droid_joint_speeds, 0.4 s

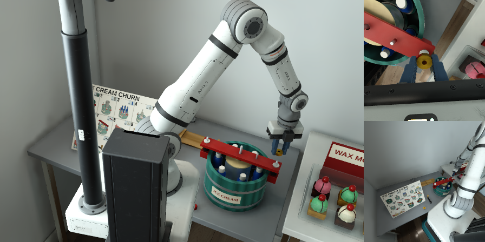R joints 57 29 117 0 34 -73, 315 -389 994, 0 0 -100, 29 -96 0, 27. Torso joints 599. Base. Camera -750 -182 1852, 80 11 -59, 18 -98 6

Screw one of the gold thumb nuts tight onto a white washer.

[0.04, 0.07, 0.04, 0.00, -0.11, -0.04, 0.79, 0.000, 0.000, 0.000, 0.000]
